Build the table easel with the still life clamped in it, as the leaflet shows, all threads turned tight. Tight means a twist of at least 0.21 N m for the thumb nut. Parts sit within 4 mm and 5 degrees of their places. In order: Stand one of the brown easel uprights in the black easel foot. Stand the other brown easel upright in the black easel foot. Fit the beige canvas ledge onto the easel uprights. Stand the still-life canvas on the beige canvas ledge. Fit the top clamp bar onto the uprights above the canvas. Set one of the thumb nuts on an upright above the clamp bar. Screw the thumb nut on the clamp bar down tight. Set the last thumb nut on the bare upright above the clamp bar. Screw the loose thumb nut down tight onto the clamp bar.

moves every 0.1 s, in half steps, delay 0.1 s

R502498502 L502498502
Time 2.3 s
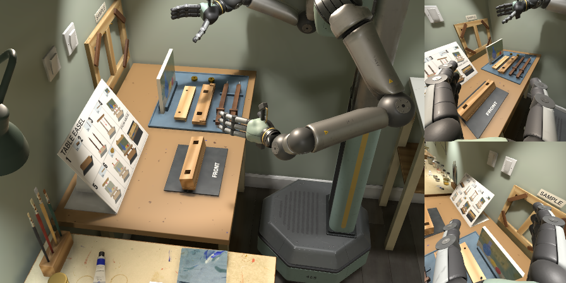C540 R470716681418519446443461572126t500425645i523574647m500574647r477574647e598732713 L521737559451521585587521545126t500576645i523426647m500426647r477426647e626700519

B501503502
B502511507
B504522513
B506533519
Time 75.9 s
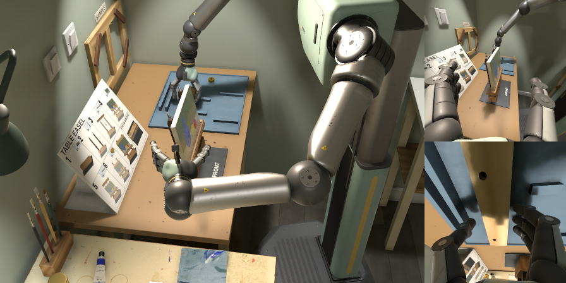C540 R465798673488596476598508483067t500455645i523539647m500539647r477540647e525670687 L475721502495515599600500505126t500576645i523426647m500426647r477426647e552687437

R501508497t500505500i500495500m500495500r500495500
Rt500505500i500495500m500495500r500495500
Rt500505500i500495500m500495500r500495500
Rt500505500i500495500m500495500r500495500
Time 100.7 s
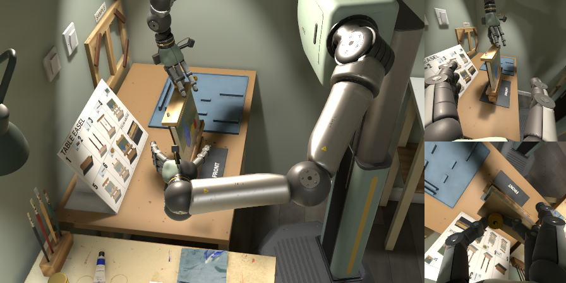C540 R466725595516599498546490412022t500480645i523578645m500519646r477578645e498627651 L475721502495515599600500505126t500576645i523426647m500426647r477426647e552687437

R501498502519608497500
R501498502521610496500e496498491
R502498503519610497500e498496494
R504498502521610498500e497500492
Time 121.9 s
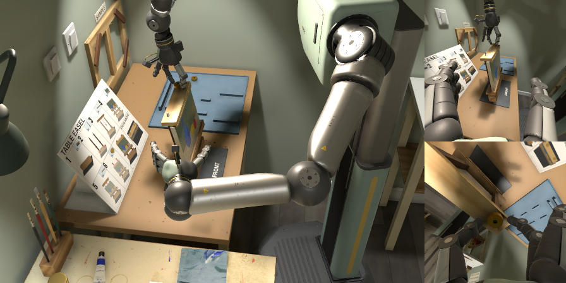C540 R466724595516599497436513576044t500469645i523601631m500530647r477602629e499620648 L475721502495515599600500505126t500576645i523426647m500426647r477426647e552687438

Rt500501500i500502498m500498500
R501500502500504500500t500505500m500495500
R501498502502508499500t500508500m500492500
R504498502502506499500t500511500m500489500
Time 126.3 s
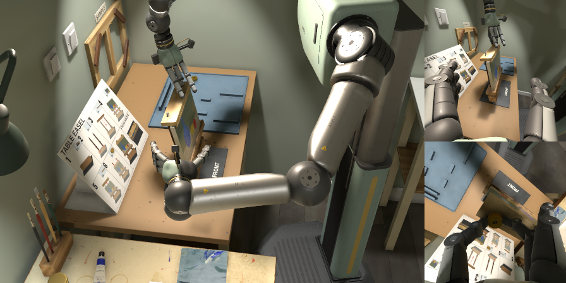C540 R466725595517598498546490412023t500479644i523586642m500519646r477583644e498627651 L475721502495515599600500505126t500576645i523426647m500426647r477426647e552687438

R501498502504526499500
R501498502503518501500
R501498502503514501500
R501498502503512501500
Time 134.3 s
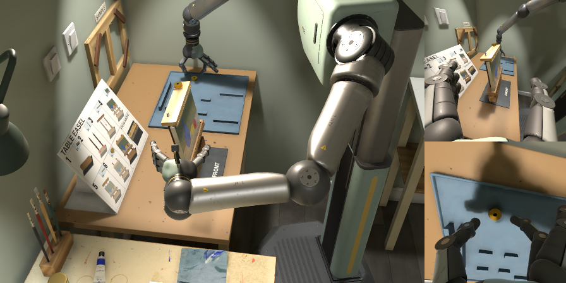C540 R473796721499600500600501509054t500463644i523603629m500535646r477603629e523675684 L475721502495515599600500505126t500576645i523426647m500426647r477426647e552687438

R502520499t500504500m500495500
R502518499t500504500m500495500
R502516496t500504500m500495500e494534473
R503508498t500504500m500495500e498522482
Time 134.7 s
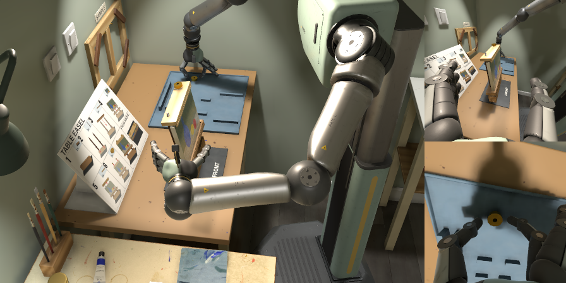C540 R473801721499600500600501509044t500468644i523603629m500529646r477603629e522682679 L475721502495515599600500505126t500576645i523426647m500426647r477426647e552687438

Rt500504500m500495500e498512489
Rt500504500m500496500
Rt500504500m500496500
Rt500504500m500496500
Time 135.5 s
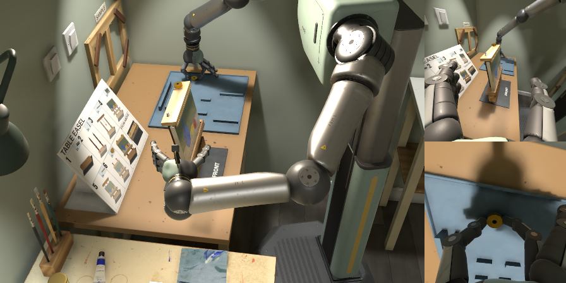C540 R473802721499600500600501509026t500476645i523603629m500520647r477603629e522685677 L475721502495515599600500505126t500576645i523426647m500426647r477426647e552687438

Rt500506498i500498502m500489496r500498502
Rt500513495i500495504m500479491r500495505
Rt500519493i500494505m500473487r500494505
R503486498i500494505m500475488r500494505
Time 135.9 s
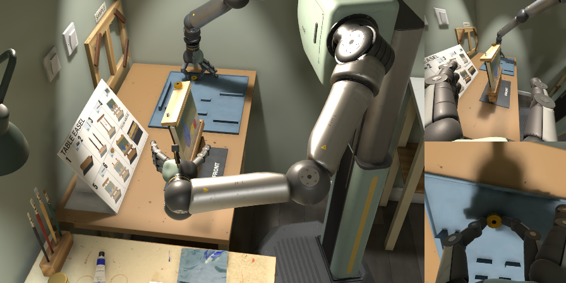C540 R473802721499600500600501509023t500477644i523600631m500517646r477600631e522685677 L475721502495515599600500505126t500576645i523426647m500426647r477426647e552687438

R503468498i500494505m500474488r500494505
R502446496501498502500i500493505r500494505
R502428489498496501500i500493505r500493505
R502416470496488501500i500493504
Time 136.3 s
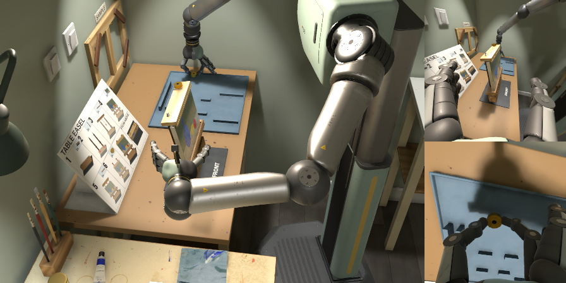C540 R473794720498600500599502510022t500478644i523592637m500517646r477593637e524676684 L475721502495515599600500505126t500576645i523426647m500426647r477426647e552687438

R497410445492478503500i500493504
R495412424488470503500i500493504r500497502
R493416413486464504500i500493504r500497502
R494420411484462505500i500493503
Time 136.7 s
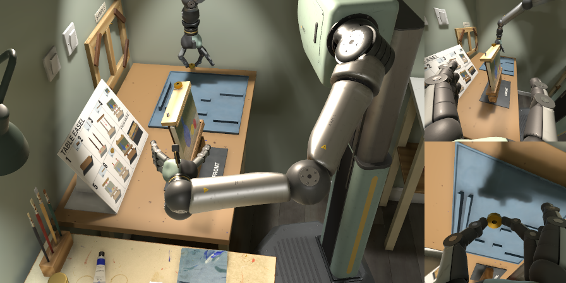C540 R472776708497600494596505527022t500478644i523584642m500517646r477588641e531659694 L475721502495515599600500505126t500576645i523426647m500426647r477426647e552687438

R494420408484462505500
R494420408486462504500
R492422407486462504500
R490422406486462504500
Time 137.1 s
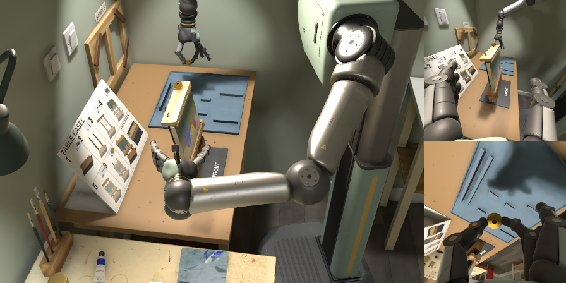C540 R470759688496598483584513553022t500478644i523578645m500517646r477586642e538651699 L475721502495515599600500505126t500576645i523426647m500426647r477426647e552687438

R492426407486460504500
R490426401486458504500
R490432401489460505500
R493434402492460506500
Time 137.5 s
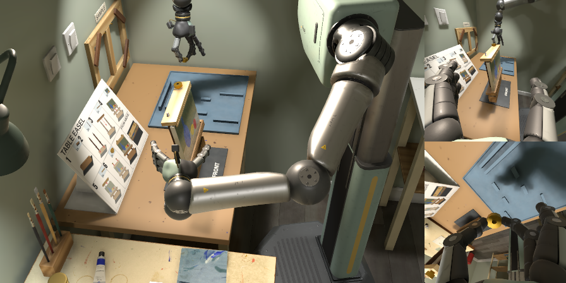C540 R467743667499596473563521574022t500478644i523578645m500517646r477586642e538647699 L475721502495515599600500505126t500576645i523426647m500426647r477426647e552687438

R492436400492458506500e461474478
R490438398493456504500e449470467
R491440396494456506500e448474465
R490444394494456506500e445472457
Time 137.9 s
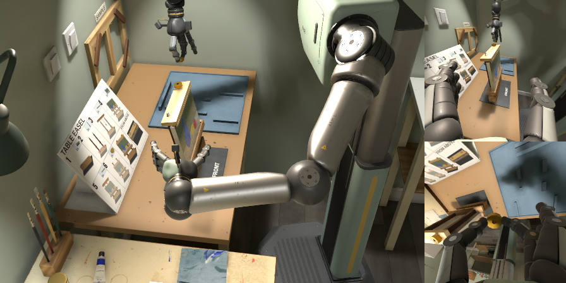C540 R465729646505595469536527589022t500478644i523578645m500517646r477586642e530642694 L475721502495515599600500505126t500576645i523426647m500426647r477426647e552687438

R490446391496454505500
R490450391499456506500
R491452388500456507500
R491458388500456507500e435458420
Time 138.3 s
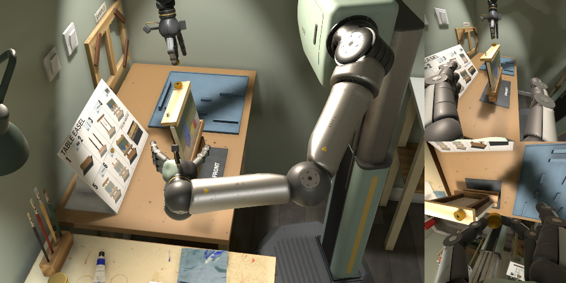C540 R463718622511595470503529596022t500478644i523578645m500517646r477586642e518636684 L475721502495515599600500505126t500576645i523426647m500426647r477426647e552688437

R490462387502456506500e435448406
R490468387503456505500e437454390
R489472382505454504500e442462380
R490474380506454506500e451454364
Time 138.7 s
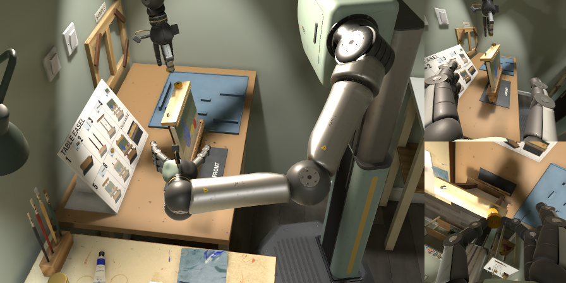C540 R460711597516596477469527591022t500478644i523578645m500517646r477586642e505626665 L475721502495515599600500505126t500576645i523426647m500426647r477426647e552687438

R488476381509456506500e462456352
R491480384509458506500e473466347
R492482383509458506500e483480341
R495496398509462506500
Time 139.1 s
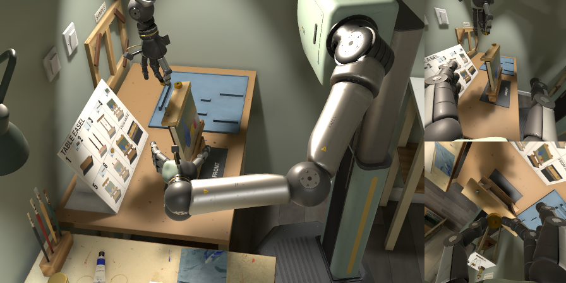C540 R457707571518598490440519578022t500478644i523578645m500517646r477586642e497617635 L475721502495515599600500505126t500576645i523426647m500426647r477426647e552687437

R501518422506470506500
R505534453502482503500
R508538483501492502500
R507530500
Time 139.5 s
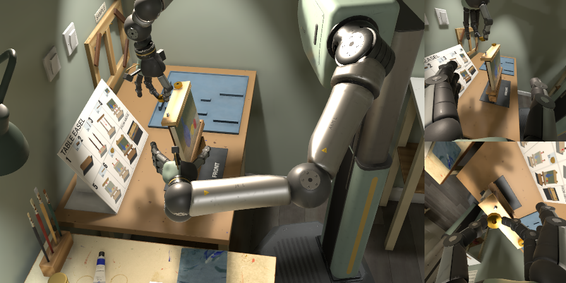C540 R457711555517599498425514565022t500478644i523578645m500517646r477586642e496617612 L475721501495515599600500505126t500576645i523426647m500426647r477426647e552687437

R505514504498500501500
hold
hold
hold
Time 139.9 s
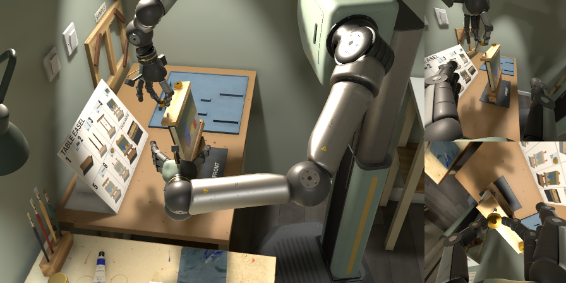C540 R457714556516599497425514565022t500478644i523578645m500517646r477586642e495620611 L475721502495515599600500505126t500576645i523426647m500426647r477426647e552687438

hold
R504498507
R504500509
hold
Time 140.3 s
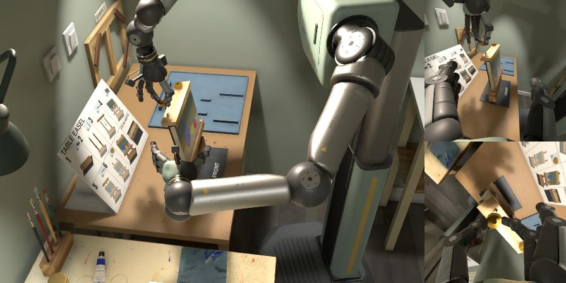C540 R458714556516599497425514565022t500478644i523578645m500517646r477586642e495620611 L475721502495515599600500505126t500576645i523426647m500426647r477426647e552687437

hold
hold
hold
R505502504
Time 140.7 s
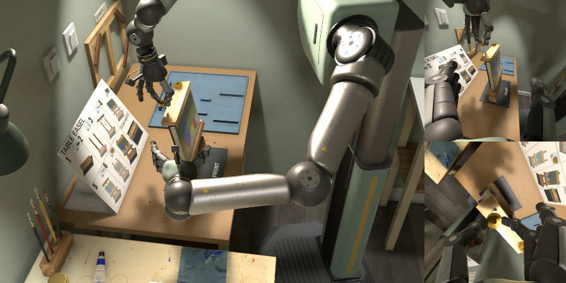C540 R458714556516599497425514565022t500478644i523578645m500517646r477586642e495620612 L475721502495515599600500505126t500576645i523426647m500426647r477426647e552687438

R505506504
R505510504
R505510504
R506510506
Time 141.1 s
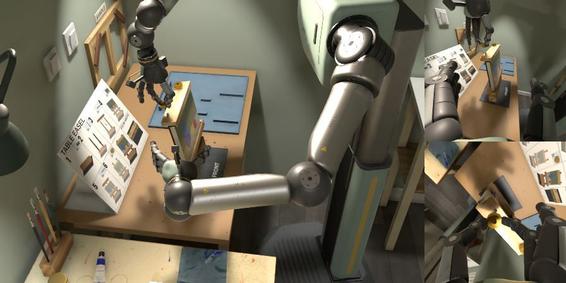C540 R458716556516599497425514565022t500478644i523578645m500517646r477586642e495621612 L475721502495515599600500505126t500576645i523426647m500426647r477426647e552687437

R507508503500498500500
R507508503
R507510503t500518493m500475489r500501499
R505510504
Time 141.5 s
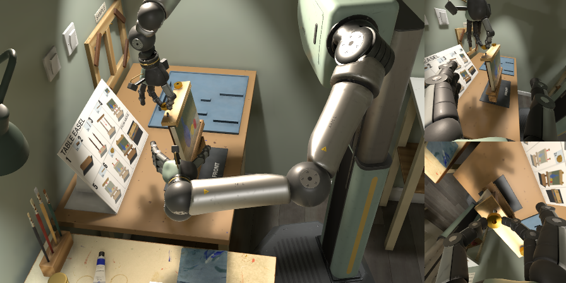C540 R459719556516599498425514564022t500478644i523578645m500517646r477586642e495622612 L475721502495515599600500505126t500576645i523426647m500426647r477426647e552687437

R504510502499500498500r500499500
R504510502r500497501
R504508502
R505508504r500496502
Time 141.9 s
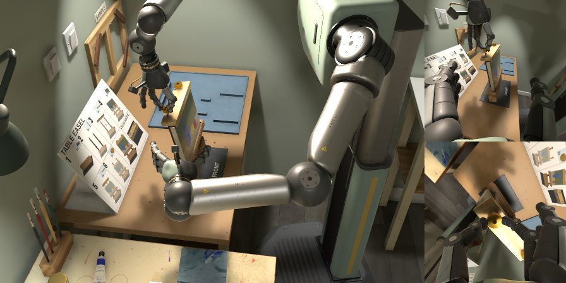C540 R459721556517598497425515564022t500478644i523578645m500517646r477584642e494623612 L475721502495515599600500505126t500576645i523426647m500426647r477426647e552687437

R507510503r500495502
R507510503
R505510504
R504508502
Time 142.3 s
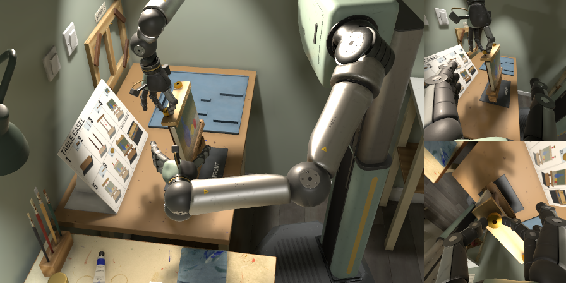C540 R460724556517598497425515564022t500478644i523578645m500518646r477579644e494625612 L475721502495515599600500505126t500576645i523426647m500426647r477426647e552687437

R504508502
R502498503
hold
hold
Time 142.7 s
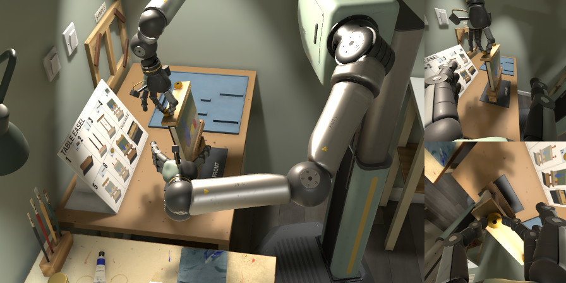C540 R460724556517598497425515564022t500478644i523578645m500518646r477578645e494625612 L475721502495515599600500505126t500576645i523426647m500426647r477426647e552687438

hold
hold
hold
R504498502504522499500
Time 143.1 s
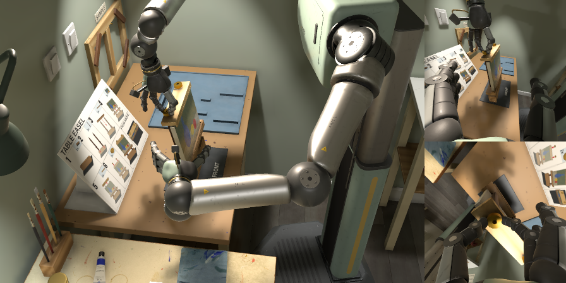C540 R460724556517598497425515564022t500478644i523578645m500518646r477578645e494625612 L475721502495515599600500505126t500576645i523426647m500426647r477426647e552687438

R504498502509548499500t500519493m500472487r500499501
R504498502513572498500m500471486
R504498502518590498500
R505498504519600497500e498514497
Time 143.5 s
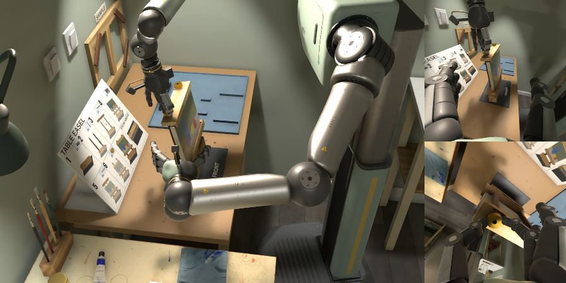C540 R460724556517599498457509590022t500478644i523578645m500518646r477578645e493628613 L475721502495515599600500505126t500576645i523426647m500426647r477426647e552687438

R505498504518602498500e499502496
R506498501518602498500e500500493
R506498501519604497500e500504493
R506498501519602497500e501504490
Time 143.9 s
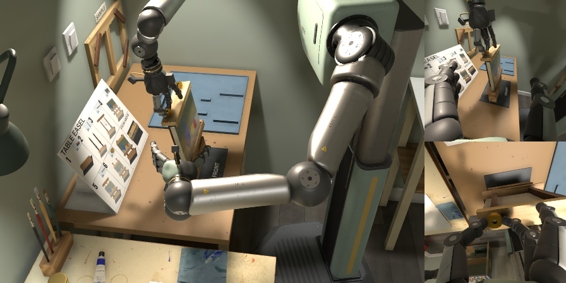C540 R460724556517598498532497595022t500478644i523578645m500518646r477577646e493629614 L475721502495515599600500505126t500576645i523426647m500426647r477426647e552687437

R504498502519604497500e500504493
R503498501519604497500e500502493
R503498501521604498500e502498492
R503498501521602498500e501504490
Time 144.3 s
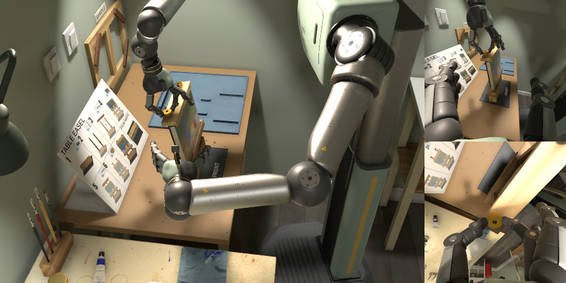C540 R460724556518598498588485544022t500478644i523578645m500518646r477577646e493629614 L475721502495515599600500505126t500576645i523426647m500426647r477426647e552687438

R503498501519604497500e500504493
R503498501518602498500e499506496
R503498501519602500500e500504493
R503498501519604497500e502498492
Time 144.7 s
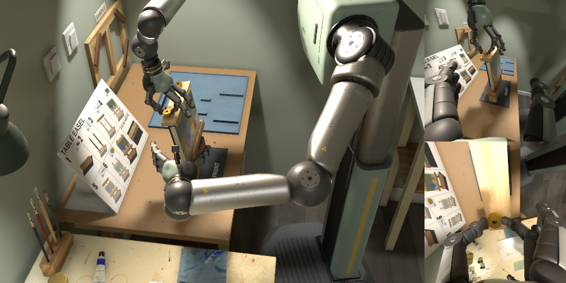C540 R460724556517598498593483468022t500478644i523578645m500518646r477577646e493629613 L475721502495515599600500505126t500576645i523426647m500426647r477426647e552687438

R501498502519604497500e501502490
R501498502519604497500e500504493
R501498502519602500500e500502493
R499498503521602498500e501504490
